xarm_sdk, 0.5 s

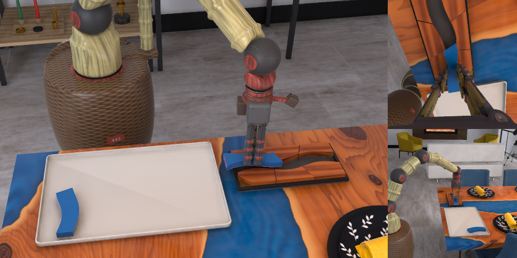R 665 253 849, 0 0 -100, 93 -38 0, 27. Base. Camera 1505 -245 1678, -73 30 -62, 37 93 1
arm.set_servo_cartesian([665.0, 252.9, 848.8, -180.0, 0.1, 67.7])
arm.set_gripper_position(175)
base.move(0.0, 0.0, 0.0)

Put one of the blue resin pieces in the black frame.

arm.set_servo_cartesian([668.7, 265.4, 847.0, -179.9, 0.1, 67.2])
arm.set_gripper_position(93)
base.move(0.0, -0.1, 0.0)
